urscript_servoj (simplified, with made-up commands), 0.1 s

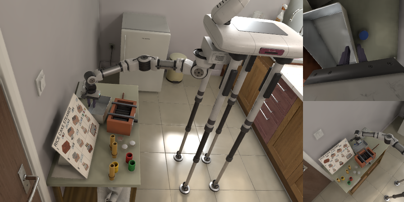R joints 21 84 -98 46 91 -80 -54, 921 32 58, 0 0 -100, 98 -18 0, 22. Torso joints 665. Base. Camera 712 1255 1113, -12 -77 -62, -99 6 12
servoj([0.3587, 1.4622, -1.7024, 0.8098, 1.5825, -1.4004, -0.9359])
rq_move(203)
set_torso([0.665])
set_base([0.000, 0.000, 0.0000])

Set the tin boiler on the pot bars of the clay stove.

servoj([0.3641, 1.4579, -1.7035, 0.8199, 1.5745, -1.3902, -0.9301])
rq_move(254)
set_base([0.000, 0.000, 0.0001])
